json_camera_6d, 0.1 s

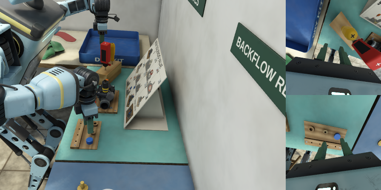R -208 119 947, -7 83 55, 44 52 -73, 44. L -227 -286 1374, -8 84 54, 22 54 -81, 37. Base. Camera 703, 8 -84 -54
{"right": {"position": [-0.208, 0.119, 0.947], "rotation": [0.893, -0.190, 0.409, 0.445, 0.517, -0.731], "gripper": 0.044}, "left": {"position": [-0.227, -0.286, 1.374], "rotation": [0.973, -0.053, 0.226, 0.218, 0.545, -0.810], "gripper": 0.037}, "base": [0.000, 0.000, 0.000]}

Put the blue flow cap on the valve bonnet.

{"right": {"position": [-0.205, 0.145, 0.948], "rotation": [0.886, -0.189, 0.423, 0.456, 0.513, -0.727], "gripper": 0.044}, "left": {"position": [-0.227, -0.287, 1.374], "rotation": [0.973, -0.053, 0.226, 0.218, 0.545, -0.810], "gripper": 0.037}, "base": [0.000, 0.000, 0.000]}
